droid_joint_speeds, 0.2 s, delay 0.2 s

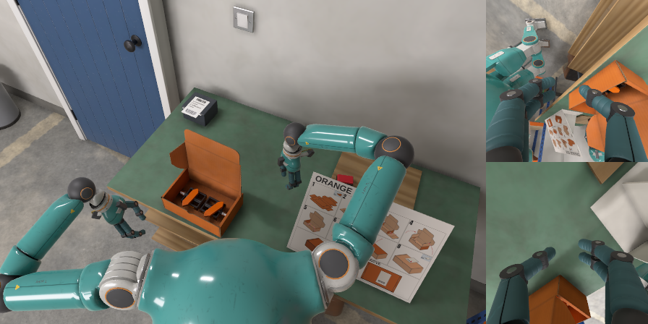R joints 125 65 -108 104 -74 67 36, 496 -182 124, -1 0 -100, -92 -39 1, 35, tips 0 -26 145, 12 25 147, -12 26 147. L joints -1 74 29 131 -73 86 35, 304 307 131, 2 -50 -87, 100 0 2, 36, tips 0 27 146, 12 -26 146, -12 -26 146. Torso joints 417. Base. Camera -242 -19 1161, 62 0 -79, 1 -100 1

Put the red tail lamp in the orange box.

[-0.27, -0.19, 0.11, -1.11, 0.18, 0.19, -0.77, 0.73, 0.000, 0.000, 0.000, 0.000, 0.000, 0.000, 0.000, 0.000, 0.000, -0.01, 0.00, 0.01, 0.01, 0.00, 0.00, 0.00, 0.72, 0.000, 0.000, 0.000, 0.000, 0.000, 0.000, 0.000, 0.000, 0.000, 0.000, 0.000, 0.000, 0.00]
